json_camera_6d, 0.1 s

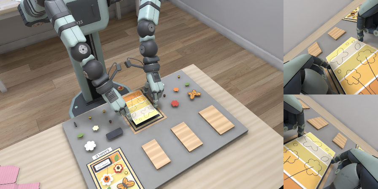R -63 65 859, 27 56 79, 51 61 -61, 50, tips 11 -3 105, 12 82 106, 5 37 61, -8 34 54. L 33 22 895, -18 76 63, -50 -62 61, 49, tips 12 3 105, 13 -81 106, 5 -37 61, -9 -34 54. Base. Camera 1516, -5 -68 -73
{"right": {"position": [-0.063, 0.065, 0.859], "rotation": [0.821, -0.558, 0.120, 0.505, 0.613, -0.608], "gripper": 0.050, "thumb": [0.011, -0.003, 0.105], "index": [0.012, 0.082, 0.106], "middle": [0.005, 0.037, 0.061], "ring": [-0.008, 0.034, 0.054]}, "left": {"position": [0.033, 0.022, 0.895], "rotation": [-0.846, 0.206, -0.491, -0.502, -0.618, 0.605], "gripper": 0.049, "thumb": [0.012, 0.003, 0.105], "index": [0.013, -0.081, 0.106], "middle": [0.005, -0.037, 0.061], "ring": [-0.009, -0.034, 0.054]}, "base": [0.000, 0.000, 0.000]}

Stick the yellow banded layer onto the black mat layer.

{"right": {"position": [-0.062, 0.067, 0.859], "rotation": [0.821, -0.559, 0.118, 0.505, 0.615, -0.606], "gripper": 0.050, "thumb": [0.013, -0.004, 0.105], "index": [0.012, 0.082, 0.106], "middle": [0.005, 0.036, 0.061], "ring": [-0.008, 0.034, 0.054]}, "left": {"position": [0.033, 0.024, 0.895], "rotation": [-0.846, 0.208, -0.490, -0.502, -0.620, 0.603], "gripper": 0.048, "thumb": [0.013, 0.003, 0.105], "index": [0.012, -0.080, 0.106], "middle": [0.005, -0.036, 0.062], "ring": [-0.009, -0.034, 0.055]}, "base": [-0.012, 0.003, 0.001]}
